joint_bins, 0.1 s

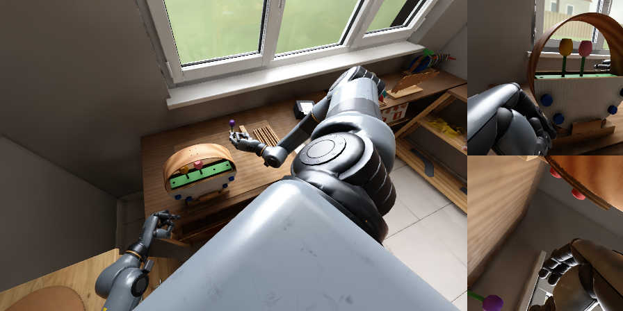R joints 43 83 -114 92 -84 -70 95, 481 -412 155, 89 -44 -14, 45 89 10, 40, tips 17 19 123, 26 75 125, 6 75 124, -13 40 66. L joints -16 46 -42 125 47 -16 18, 351 29 116, -7 -71 -70, -91 33 -25, 0, tips 24 -44 81, 24 -47 124, 6 -44 75, -13 -40 67. Torso joints 734. Base. Head -41 55. Camera 104 -47 737, 43 -37 -82, -65 -76 0

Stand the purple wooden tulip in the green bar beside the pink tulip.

126 116 135 115 146 132 123 106 128 128 128 128 128 128 128 128 128 128 128 128 128 128 128 128 128 128 128 0 128 128 128 128 128 128 128 128 128 128 128 128 128 128 128 128 128 128
